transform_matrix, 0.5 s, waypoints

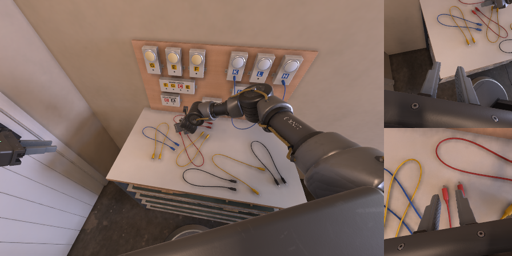R 684 -85 88, 62 9 -78, 13 -99 0, 25. L 488 390 337, 44 -50 -74, -75 -67 0, 25. Base. Head -13 50. Camera 125 -17 747, 63 -14 -77, -22 -98 0
right matrix: 0.774 0.135 0.618 0.684 0.104 -0.991 0.085 -0.085 0.624 -0.002 -0.781 0.088; gripper: 0.025
left matrix: 0.498 -0.745 0.443 0.488 -0.553 -0.667 -0.499 0.390 0.668 0.003 -0.744 0.337; gripper: 0.025
base: 0.000 0.000 0.000
head: -0.224 0.873

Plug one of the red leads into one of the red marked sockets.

right matrix: 0.763 0.139 0.631 0.688 0.106 -0.990 0.089 -0.069 0.637 -0.001 -0.771 0.068
left matrix: 0.501 -0.740 0.449 0.488 -0.550 -0.673 -0.495 0.391 0.668 0.002 -0.744 0.336
